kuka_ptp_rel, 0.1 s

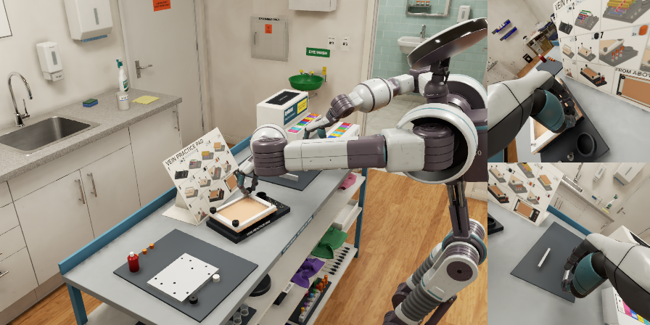R joints 97 71 -94 128 -135 66 -109, 598 -280 164, 0 1 -100, 100 -5 0, 24, tips 21 35 153, 30 80 155, 6 80 154. L joints 99 25 -101 92 57 -103 134, 737 97 95, 0 0 -100, -41 -91 0, 18, tips 21 -40 153, 34 -78 154, 9 -78 155. Torso joints 531. Base. Camera -115 1495 1023, 48 -76 -44, -85 -52 -3

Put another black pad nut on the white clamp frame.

R: PTP_REL {A1 0.02, A2 0.01, A3 0.01, A4 0.10, A5 -0.04, A6 0.08, A7 0.06}
R: GRIP(24.9)
L: PTP_REL {A1 0.49, A2 1.22, A3 -0.86, A4 2.20, A5 -2.10, A6 2.73, A7 -4.06}
L: GRIP(2.8)
